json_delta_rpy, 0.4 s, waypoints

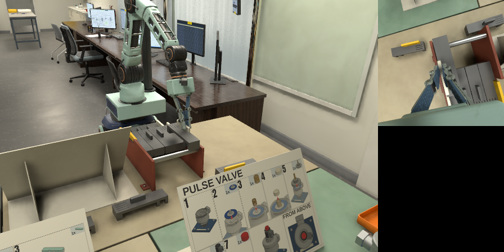R 543 44 1047, 35 -2 -94, 0 -100 2, 10. Base. Camera 1519 -496 1557, -79 45 -42, 49 87 2

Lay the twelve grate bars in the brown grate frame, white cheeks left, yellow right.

{"arm": {"position": {"x": -0.6, "y": 7.2, "z": -20.0}, "rotation": {"roll": -0.7, "pitch": 0.0, "yaw": -0.3}, "grip": 0.00}, "base": {"forward": -0.1, "left": 0.1, "turn_left": 0.0}}
